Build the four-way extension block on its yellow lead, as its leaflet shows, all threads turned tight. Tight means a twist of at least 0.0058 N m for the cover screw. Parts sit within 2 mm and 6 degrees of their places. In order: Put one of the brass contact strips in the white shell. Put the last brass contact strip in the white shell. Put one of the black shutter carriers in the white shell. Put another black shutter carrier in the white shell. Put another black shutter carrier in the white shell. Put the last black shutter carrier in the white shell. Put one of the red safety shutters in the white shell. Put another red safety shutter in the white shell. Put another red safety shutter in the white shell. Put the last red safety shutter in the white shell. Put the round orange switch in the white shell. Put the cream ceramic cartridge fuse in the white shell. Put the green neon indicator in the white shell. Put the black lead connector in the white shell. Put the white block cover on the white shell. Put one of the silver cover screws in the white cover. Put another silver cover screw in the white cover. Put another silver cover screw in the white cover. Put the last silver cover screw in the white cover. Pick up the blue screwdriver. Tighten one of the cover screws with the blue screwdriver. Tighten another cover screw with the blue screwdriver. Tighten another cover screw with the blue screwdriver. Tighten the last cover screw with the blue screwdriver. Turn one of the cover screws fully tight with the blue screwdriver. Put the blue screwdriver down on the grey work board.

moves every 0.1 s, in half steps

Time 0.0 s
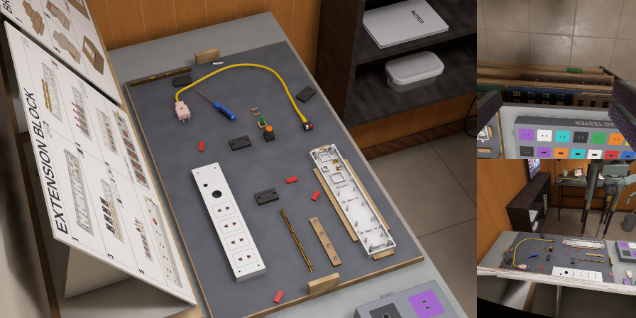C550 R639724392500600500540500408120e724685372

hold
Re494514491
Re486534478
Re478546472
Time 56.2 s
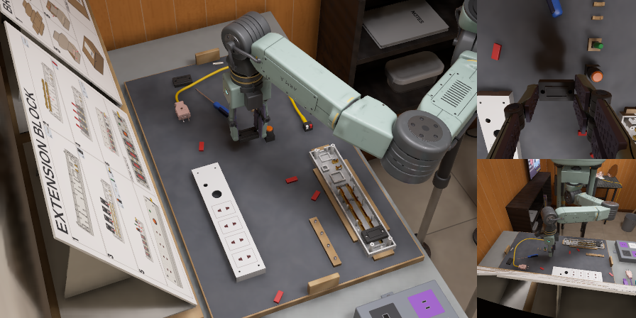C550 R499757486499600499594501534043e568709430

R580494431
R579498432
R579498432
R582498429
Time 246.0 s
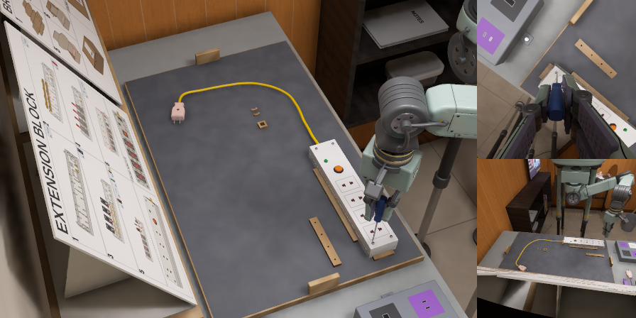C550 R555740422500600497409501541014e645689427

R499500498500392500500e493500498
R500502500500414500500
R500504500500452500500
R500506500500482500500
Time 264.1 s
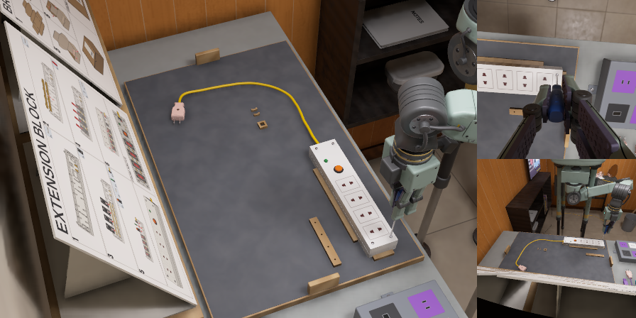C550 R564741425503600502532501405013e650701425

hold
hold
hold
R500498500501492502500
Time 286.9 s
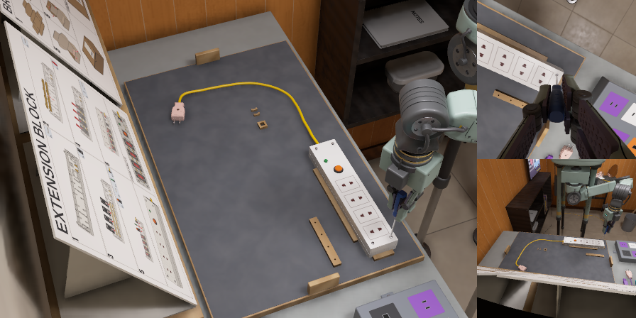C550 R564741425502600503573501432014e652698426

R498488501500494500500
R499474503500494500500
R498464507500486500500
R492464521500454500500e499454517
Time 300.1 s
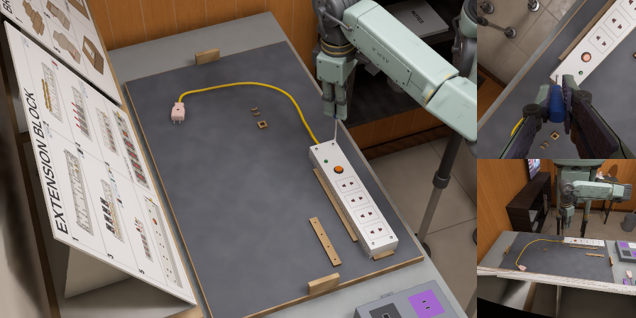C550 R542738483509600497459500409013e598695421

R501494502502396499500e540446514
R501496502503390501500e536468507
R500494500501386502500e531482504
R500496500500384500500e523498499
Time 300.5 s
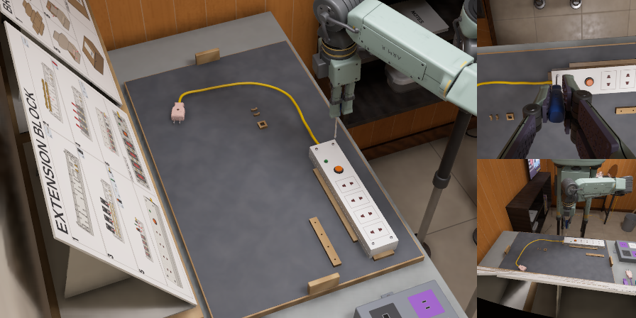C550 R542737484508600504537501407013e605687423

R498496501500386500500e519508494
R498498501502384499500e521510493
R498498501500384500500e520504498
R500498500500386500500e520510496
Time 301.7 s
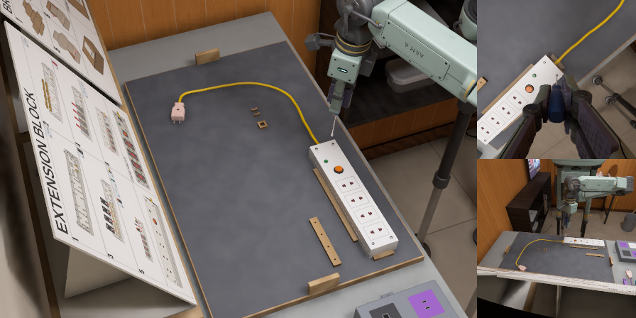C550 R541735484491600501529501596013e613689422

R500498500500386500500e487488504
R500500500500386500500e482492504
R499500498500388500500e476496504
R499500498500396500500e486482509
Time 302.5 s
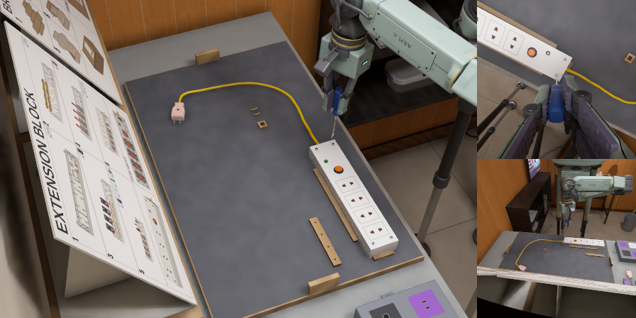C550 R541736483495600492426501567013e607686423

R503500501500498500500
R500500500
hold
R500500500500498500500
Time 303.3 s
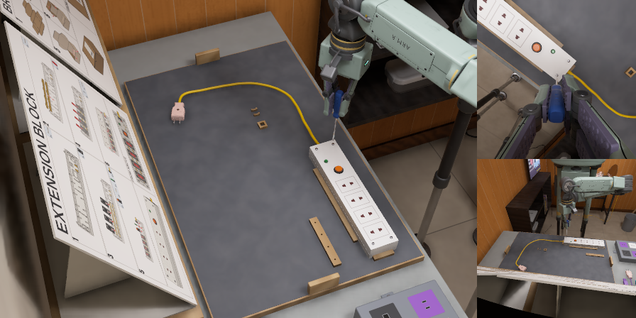C550 R542738483497600492412501547013e607686423

R499514498500444500500e496498499
R502512499500454500500e490512495
R500512500500472500500e489520491
R500512500500488500500
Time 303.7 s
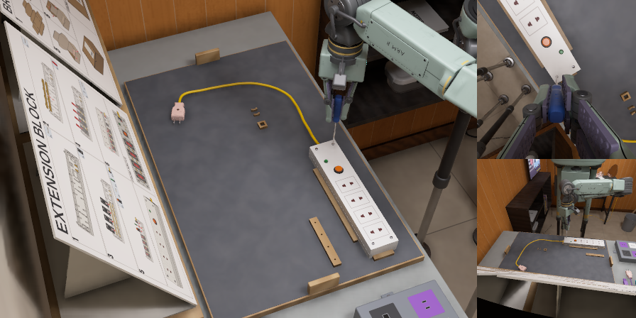C550 R542741483499600492402501520013e605688423

R500506500500496500500
hold
R500504500
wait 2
R503502501
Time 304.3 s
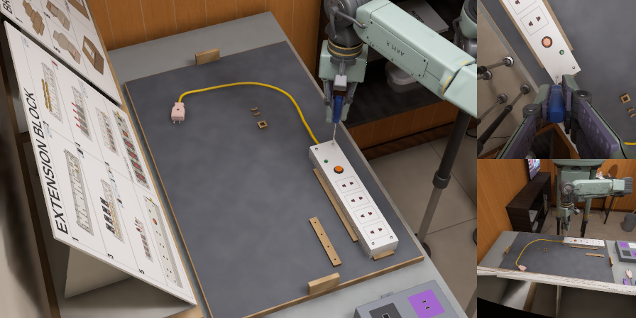C550 R542741483499600492402500519013e605688423

R504502501500502500500
R506502500
R504502499500506500500
R502502499499528498500
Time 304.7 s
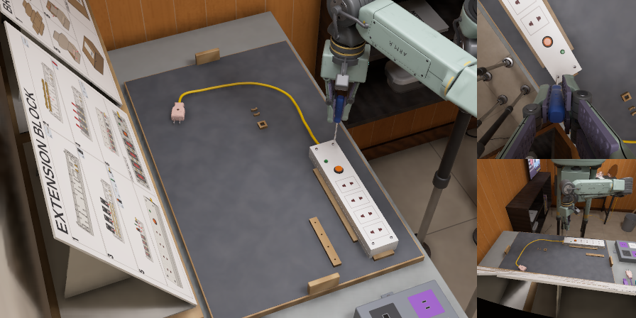C550 R543741483498600492403500522013e605689423

R498504501499556498500
R496504501500588500500
R496502501500610500500e497546484
R497502503500622500500e501546485
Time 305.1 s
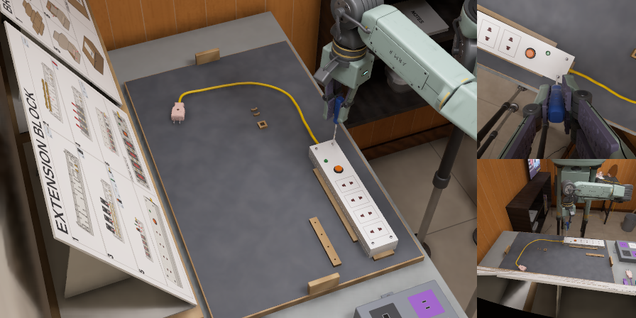C550 R542742483494600494437501578013e604697420

R499500503500622500500e506538487
R499500503502622499500e506540487
R499500503502620499500e505536490
R499500503502618499500e502532493
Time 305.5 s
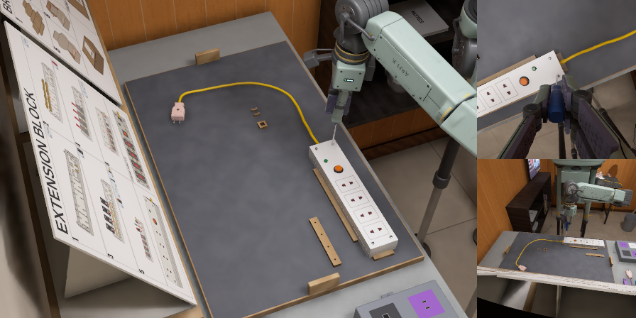C550 R542742483492600499519502598013e604704418

R501500504504618499500e506524494
R501500504504622499500e504522494
R501502502502624499500e503510497
R503502501501624497500e500498500
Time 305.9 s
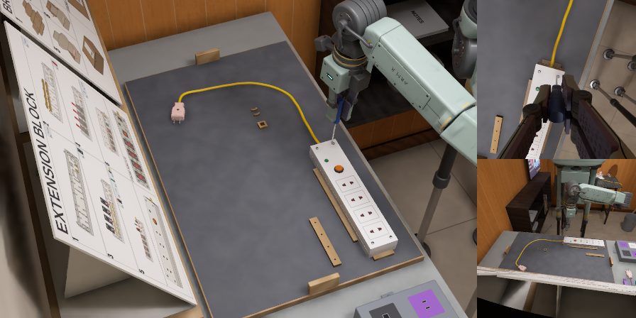C550 R542742483495600506588502548013e605708417

R503500501501624497500e503480503
R505500503501622497500e502472506
R504500501501622497500e497466509
R504502499499624496500e492464509
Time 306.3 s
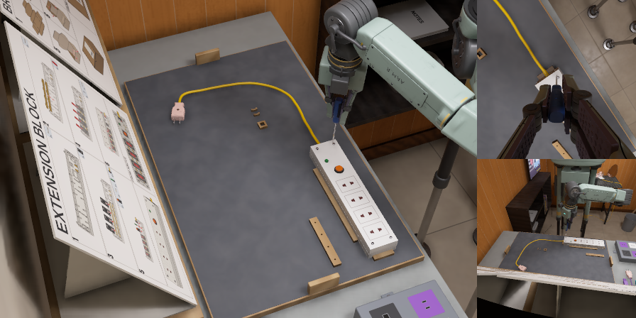C550 R542742484502600509593502463013e605703418

R503500497497626497500e484468509
R503500497497624499500e484474509
R501500497498624501500e483486506
R500500500500626500500e483486506
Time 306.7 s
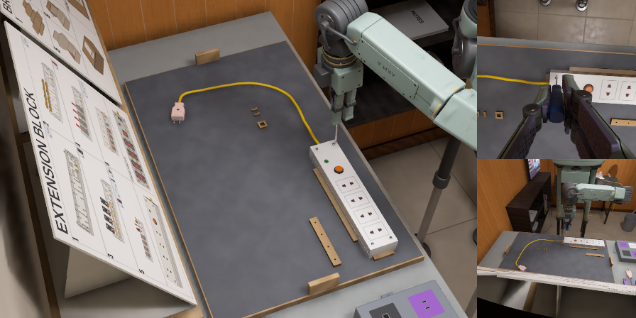C550 R543742483508600503529501404013e602698420

R500502500500626500500e485484507
R499502498500624500500e482500504
R499500498500620500500
R499500498500584500500e478530497
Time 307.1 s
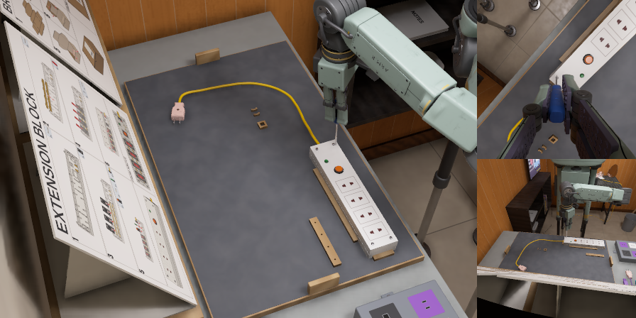C550 R543742483508600496446501416013e598699420

R500502500500538500500
hold
hold
R500488500500492500500
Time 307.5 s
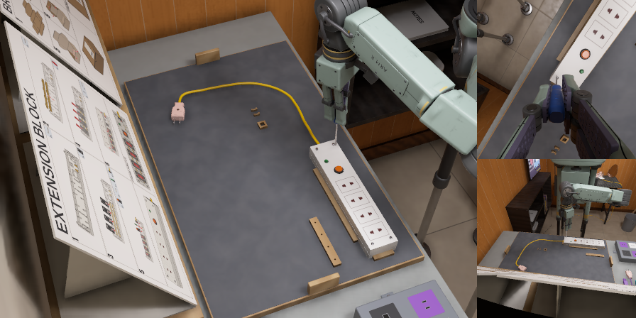C550 R543742483507600495440501420013e596701420

R500478500500480500500
R500478500500448500500
R500488500500414500500e528452510
R500494500500394500500e540444512
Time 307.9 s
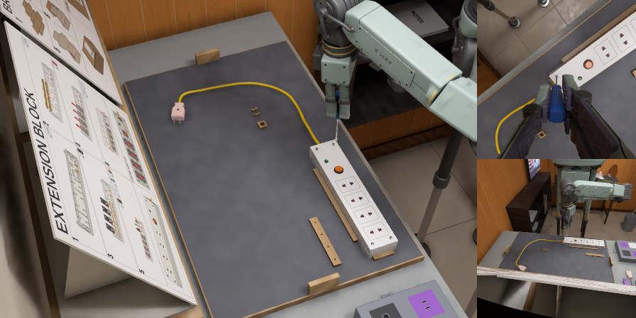C550 R543738483509600498480500402013e600695421

R500494500500386500500
R500496500500384500500e534472508
R498496501500384500500e530484503
R498496501501386502500e527498498
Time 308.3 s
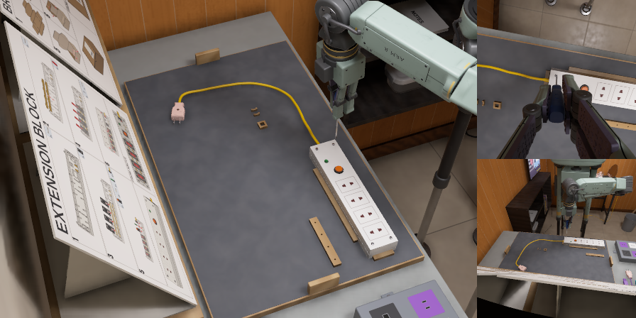C550 R542737483507600505559500420013e607687423

R499496503501384502500e521510493
R501498502500386500500e513522489
R500498500502384499500e515516493
R497498499500386500500e518502498
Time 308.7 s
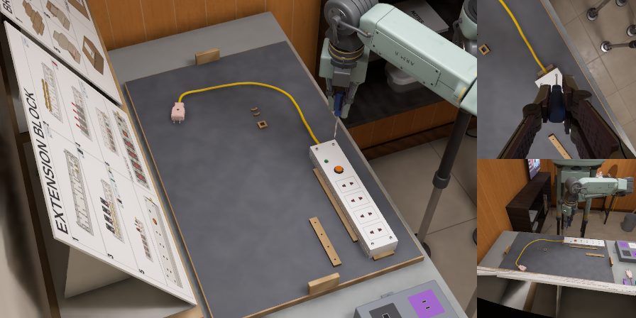C550 R542736483500600509599501488013e611689422

R499498498500382500500e519498500
R500498500500382500500e513500500
R500496500500384500500e509498501
R498498501500386500500e500502500
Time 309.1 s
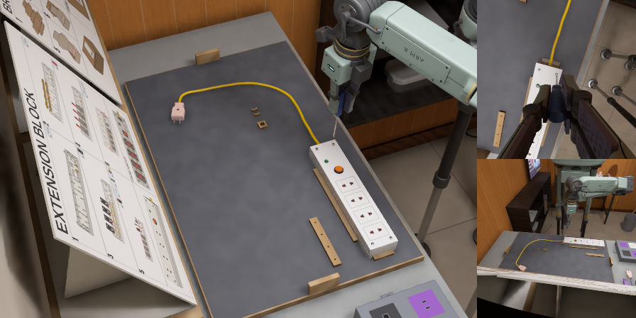C550 R542736483494600506575501567013e614689422

R499498498500384500500e499496503
R499498498500386500500e494496502
R499496498500384500500e491492503
R500498500500382500500e484494503
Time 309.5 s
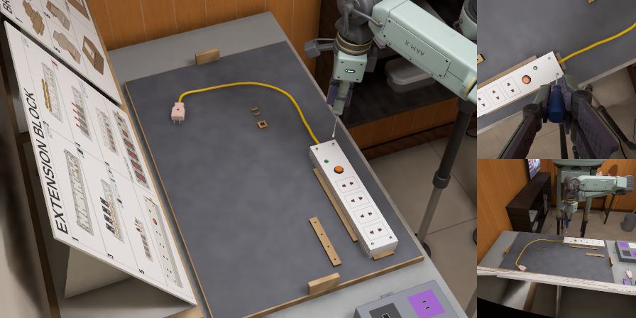C550 R542735483491600500502501600013e613688422

R500500500500386500500e483490506
R500500500500388500500e484486508
R500500500500398500500e483488506
R500504500500420500500e490486508
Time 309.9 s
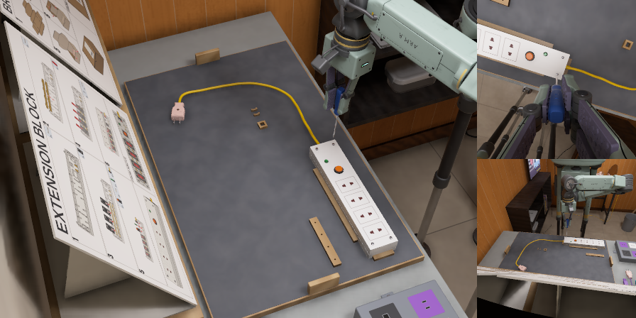C550 R542735483494600494432501574013e609686423

R500506500500444500500e491496503
R500504500500472500500
hold
hold
hold
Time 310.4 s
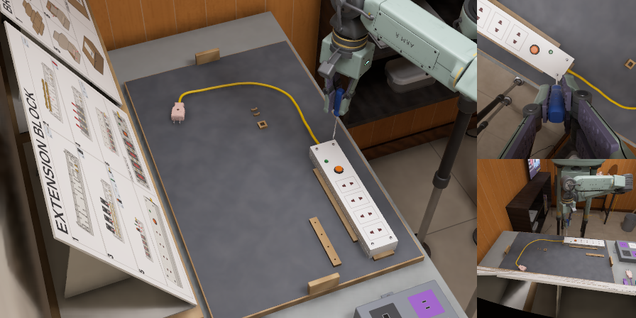C550 R542736483495600493420501560013e608685424

R500504500498490501500e498498501
R500508500498478501500e491508497
R500512500496464501500e484510497
R500516500494456502500e486496502
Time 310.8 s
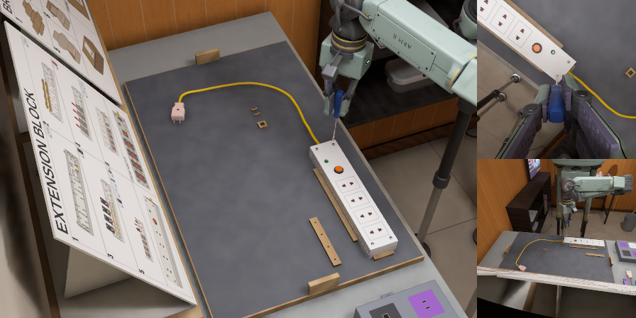C550 R542738483496599491412501548013e607686424

R503516501494458502500e484496503
R503512501494466502500e481506500
R500510500498480501500e486512496
R498510501e493508498
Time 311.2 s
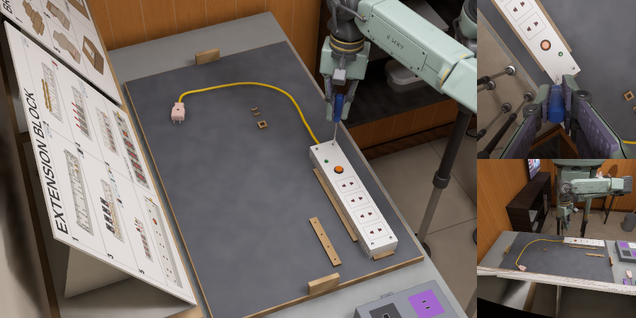C550 R542741483498599486403501525013e603687424

R500506500500498500500e497502499
hold
hold
hold
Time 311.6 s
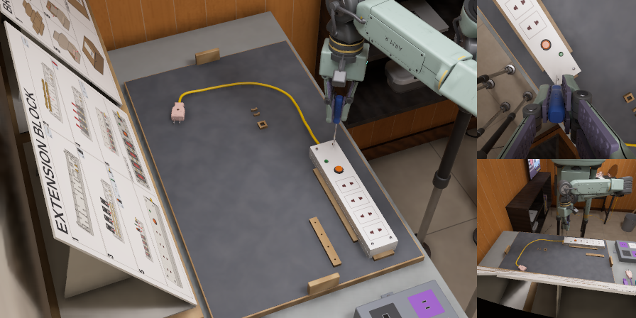C550 R542741483498599486403501524013e603687423

R500502500
R500504500
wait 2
R502502499
R504502499
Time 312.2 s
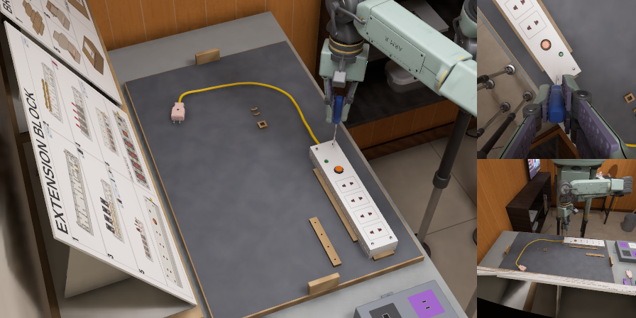C550 R542742483498599486403501524013e603687423

R506502498
R506502498500504500500
R502502499500528500500
R500504500500556500500
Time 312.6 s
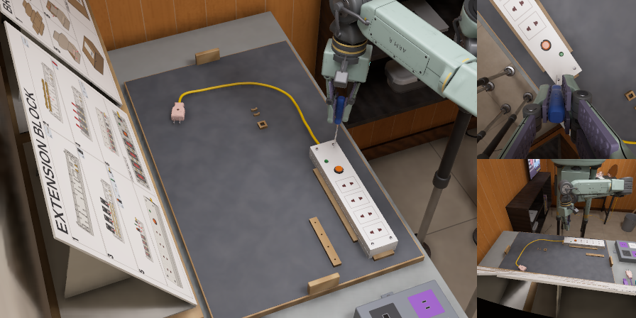C550 R543742483496599487405500532013e604689423

R496504501499588498500
R494506502500612500500e492582475
R494506502502620499500e508568479
R496506501503620501500e520558483
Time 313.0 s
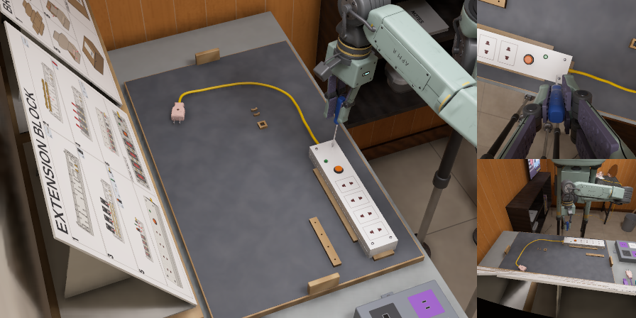C550 R543742483490599491450502586013e603701419

R499506503503618501500
R497506503503620501500e503576484
R497506503504620501500e506556492
R497506505504622501500e511536494
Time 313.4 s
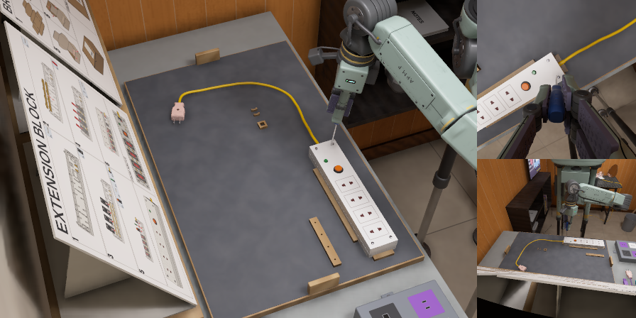C550 R542742483487599502531502595013e605711416

R499506504504622501500e511522496
R501506504504618499500e508510497
R501506504503622497500e506490500
R502506506503624497500e506466504
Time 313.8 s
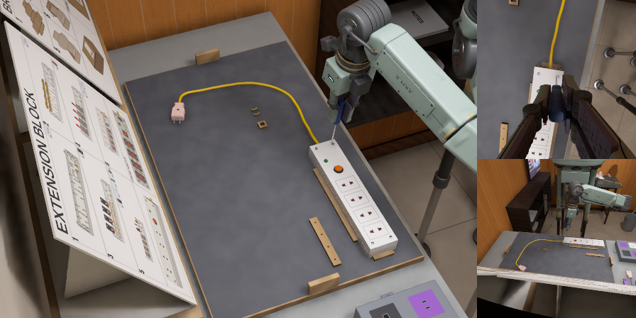C550 R542742483493599510592503539014e606712416

R504506505503626497500e501456508
R504506505503628497500e492464507
R504506505503628495500e482460510
R506506504502628493500e475460513
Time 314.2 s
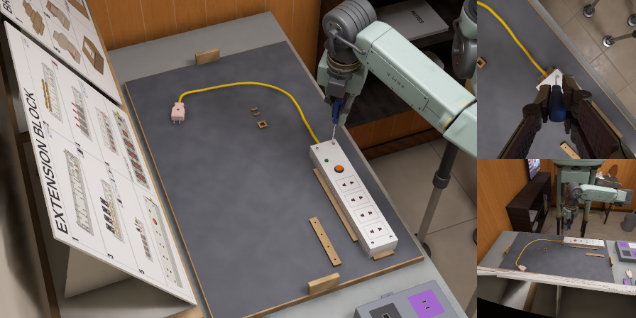C550 R542742483503599511588502453014e605703418

R507506502502626493500e473466513
R506506500500626494500e468478511
R504506499498628494500e468474513
R502506499499624496500e468486511
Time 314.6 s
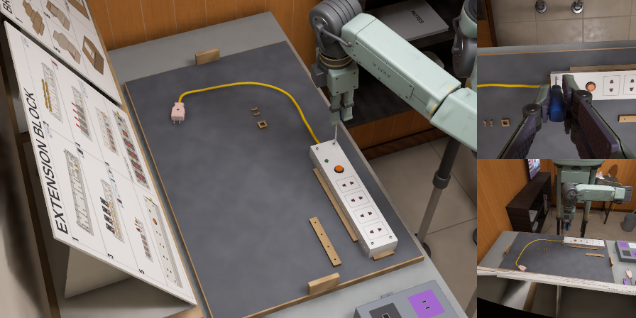C550 R542742484512599504519502402014e600697420

R504506499497626497500e473490509
R503506497497626499500e470512504
R503506497497594497500
R501506497497546497500
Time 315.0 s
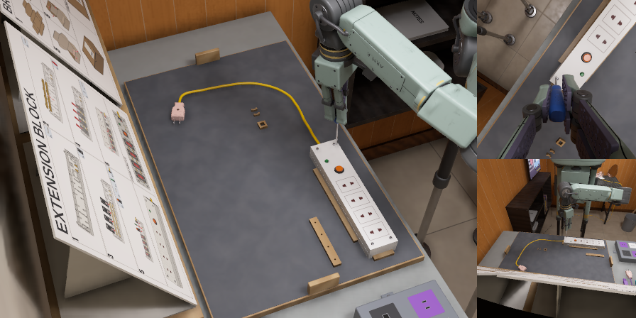C550 R543742483510599494441501419014e595699421

hold
hold
hold
R501502497497492499500
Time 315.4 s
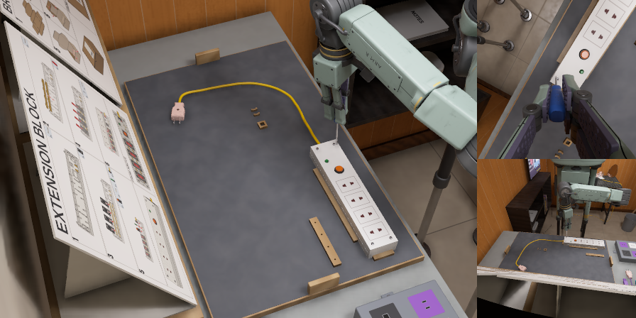C550 R543742484510599493437501423014e594699421

R501498497497480499500
R501496497499450498500
R500494500500420500500e530460507
R500496500500398500500
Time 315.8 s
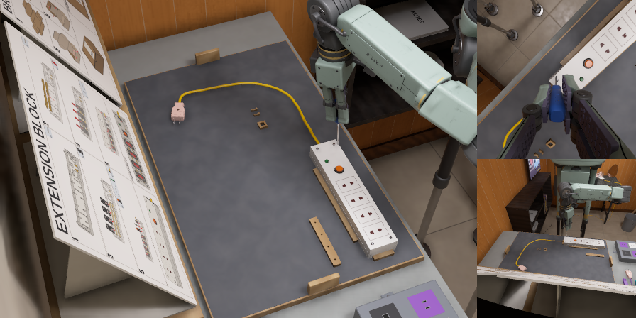C550 R543741483513599496466501406014e597695422

R500498500500388500500e548448512
R500500500500382500500e543474503
R500500500500382500500e536498494
R500500500501382502500e535512491
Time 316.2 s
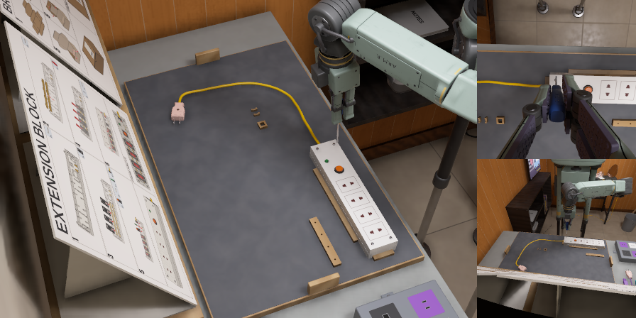C550 R543741483512599506546500411014e605689423

R501500502500382500500e534516489
R501500502500382500500e535516491
R498500501500384500500e537504496
R498500501500382500500e536506494
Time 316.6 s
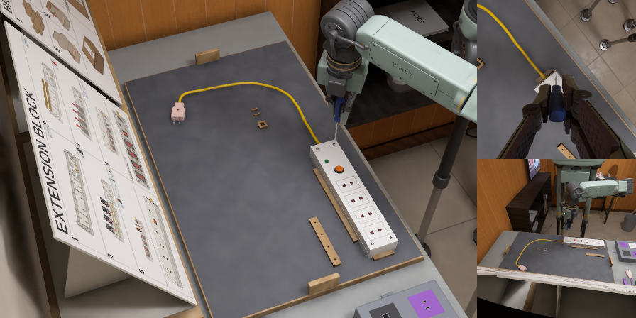C550 R543741483503599513597500475014e613691421

R501500502500382500500e530506496
R500500500500382500500e528496501
R500500500500384500500e523490505
R498500501500402500500e510500499
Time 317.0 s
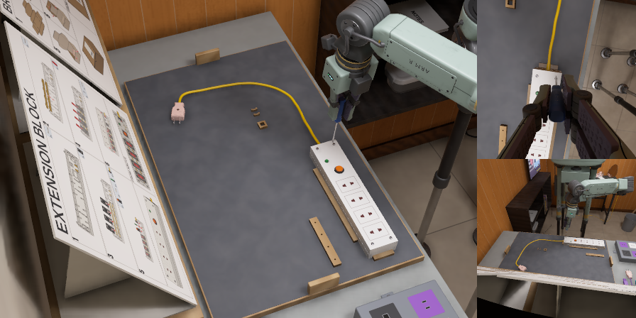C550 R543741484492599511583501556014e618690421

R498504501500428500500e499504498
R500506500500460500500
R500506500500484500500
R499502498
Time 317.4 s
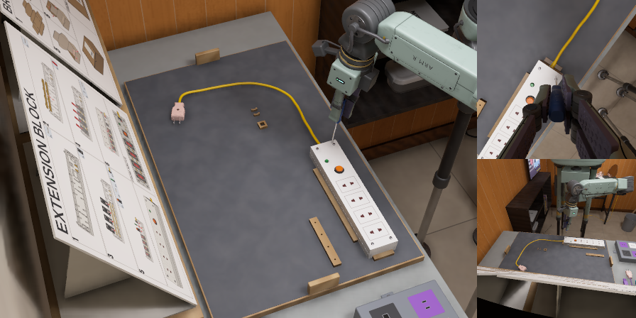C550 R543742484489599507559501581014e618690421

R497502497
R496502495
R496502495500504500500
R497504499500528500500
